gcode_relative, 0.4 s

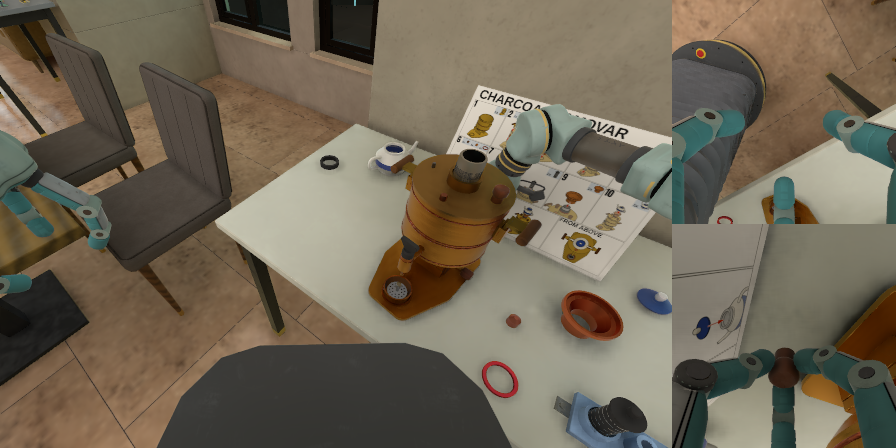R 602 -323 60, 11 21 -97, -64 76 9, 18, tips 0 -17 146, 15 9 146, -15 8 146. L 314 308 310, 0 0 -100, 70 72 0, 68, tips 0 42 146, 36 -21 146, -36 -21 147. Base. Camera 104 -1 571, 67 -1 -74, -2 -100 0

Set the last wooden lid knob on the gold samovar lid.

T1 G91 G1 X7.7 Y-15.2 Z76.0 A-0.4 B0.0 C3.9 S3.3
T2 G91 G1 X0.0 Y0.0 Z0.0 A0.0 B0.0 C0.0 S68.2
